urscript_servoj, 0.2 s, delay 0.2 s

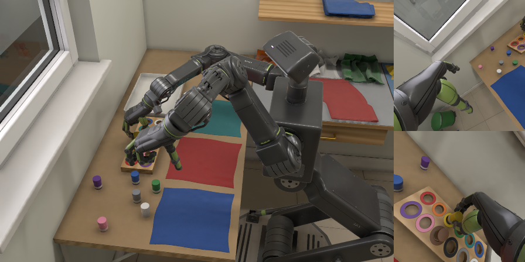R joints 96 17 -94 80 -112 63 -129, 593 13 76, 1 1 -100, 94 34 1, 21, tips 16 27 124, 24 63 125, 7 64 125, -10 43 56, -22 42 51. L joints 147 -5 86 82 -109 -98 -79, 349 476 392, 0 0 -100, -100 0 0, 96, tips 15 12 123, 23 -106 124, 6 -106 125, -10 -40 66, -22 -39 60. Torso joints 222. Base. Camera 52 1250 1141, 19 -76 -62, -97 -23 -1
servoj([1.6799, 0.2941, -1.6330, 1.4029, -1.9513, 1.0974, -2.2591]) # right
rq_move(198) # right
set_thumb([0.016, 0.027, 0.124]) # right
set_index([0.024, 0.063, 0.125]) # right
set_middle([0.007, 0.064, 0.125]) # right
set_ring([-0.010, 0.043, 0.056]) # right
set_little([-0.022, 0.042, 0.051]) # right
servoj([2.5575, -0.0922, 1.4980, 1.4377, -1.8968, -1.7141, -1.3807]) # left
rq_move(0) # left
set_thumb([0.015, 0.012, 0.123]) # left
set_index([0.023, -0.106, 0.124]) # left
set_middle([0.006, -0.106, 0.125]) # left
set_ring([-0.010, -0.040, 0.066]) # left
set_little([-0.022, -0.039, 0.060]) # left
set_torso([0.222])
set_base([0.000, 0.000, 0.0000])

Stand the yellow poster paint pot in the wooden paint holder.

servoj([1.6682, 0.2948, -1.6403, 1.4060, -1.9644, 1.0877, -2.2506]) # right
rq_move(237) # right
set_thumb([0.018, 0.042, 0.120]) # right
set_index([0.023, 0.055, 0.123]) # right
set_middle([0.006, 0.058, 0.123]) # right
set_ring([-0.011, 0.042, 0.056]) # right
set_little([-0.021, 0.041, 0.051]) # right
set_little([-0.021, -0.039, 0.060]) # left
